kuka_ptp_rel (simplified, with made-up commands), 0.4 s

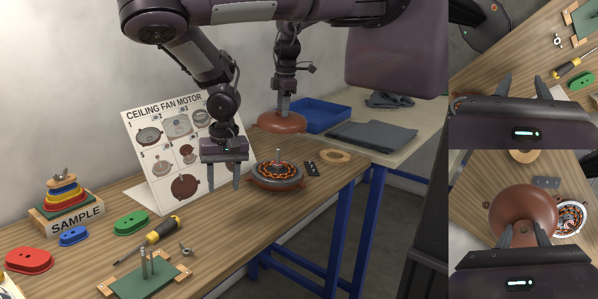R joints 92 41 -113 95 -68 0 91, 487 -203 184, 0 1 -100, -80 60 0, 45. L joints 86 60 -121 121 -60 -19 111, 334 238 132, 0 0 -100, 59 81 0, 49. Torso joints 924. Base. Camera -215 796 577, 64 -65 -41, -71 -70 1

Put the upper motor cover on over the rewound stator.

R: PTP_REL {A1 -1.72, A2 -4.73, A3 2.44, A4 7.14, A5 -1.82, A6 -3.70, A7 8.41}
R: GRIP(35.6)
L: PTP_REL {A1 0.00, A2 -0.11, A3 0.03, A4 -0.06, A5 -0.04, A6 0.04, A7 0.07}
